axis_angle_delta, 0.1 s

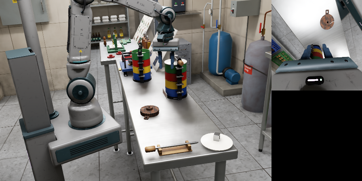R 441 -73 206, 0 0 -100, -73 68 0, 40. Base. Camera -201 -1028 568, 41 83 -38, 88 -47 -7

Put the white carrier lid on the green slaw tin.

position: -0.6 -6.3 -2.0; rotation: -0.18 -0.04 -0.98 2.1
base: 0.0 0.0 0.0
